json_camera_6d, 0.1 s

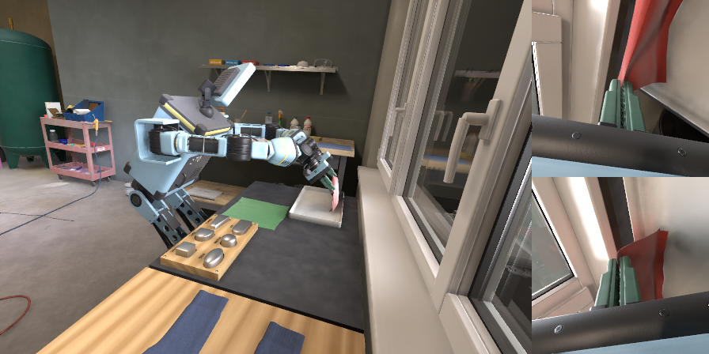R 298 50 1143, 64 76 1, -70 59 40, 3. L 360 -10 1345, 66 75 0, -69 60 42, 2. Base. Camera 488, 7 -95 -30
{"right": {"position": [0.298, 0.050, 1.143], "rotation": [-0.303, 0.262, -0.916, -0.702, 0.588, 0.401], "gripper": 0.003}, "left": {"position": [0.360, -0.010, 1.345], "rotation": [-0.316, 0.273, -0.909, -0.686, 0.596, 0.418], "gripper": 0.002}, "base": [0.000, 0.000, 0.000]}

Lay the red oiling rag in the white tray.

{"right": {"position": [0.264, 0.073, 1.161], "rotation": [-0.304, 0.265, -0.915, -0.769, 0.499, 0.400], "gripper": 0.005}, "left": {"position": [0.327, 0.013, 1.364], "rotation": [-0.318, 0.281, -0.906, -0.755, 0.502, 0.421], "gripper": 0.000}, "base": [0.000, 0.000, 0.000]}
